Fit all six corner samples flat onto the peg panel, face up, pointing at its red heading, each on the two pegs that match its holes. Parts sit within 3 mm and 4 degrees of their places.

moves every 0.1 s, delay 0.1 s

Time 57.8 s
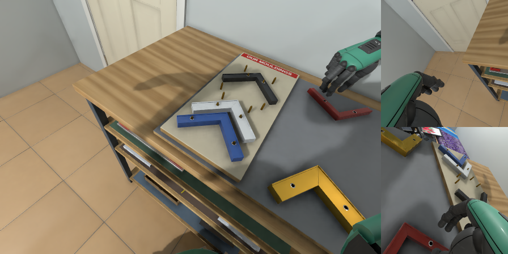C551 R610576353500600501403500476035t515522624i524571626m507572625r490540566l478539559e613525283 L421538291501600500528500404096t515512623i521394624m504394625r488393622l472396602e375541222 E483537

R500517502t500501500i500499500
R500516501m500498500
R500514500t500503500i500496500m500497500
R500511500m500499500
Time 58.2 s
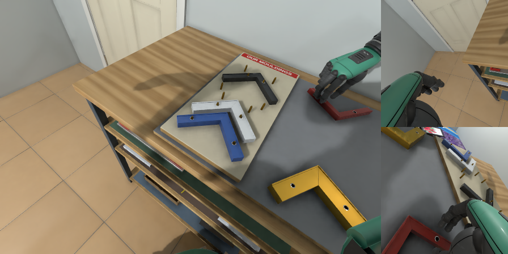C551 R610583354500600500403500475033t515523624i524570626m507571625r490540566l478539559e611527285 L421538291501600500528500404096t515512623i521394624m504394625r488393622l472396602e375541222 E483537

R500508500t501509499i499494499m500497499r500501498l501500499
R500504500t500501500i500499500m500499500r500501500l501500500
R500501500t501506499i500497499m500496499r500500499l500500499
Rt500498500i500502500m500499500r500500501l500500501
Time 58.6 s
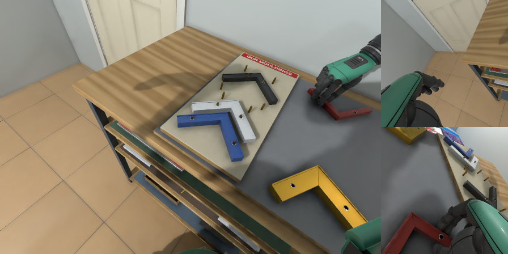C551 R610586354500600500403500475022t516529624i524565625m507567625r490540565l479539559e611528286 L421538291501600500528500404096t515512623i521394624m504394625r488393622l472396602e375541222 E483537

Rt500501500i500497500m500498500
Rt499502501i500496501m500496501
Ri500495500
Rt500504500i500494500m500495500
Rt500505500m500495500
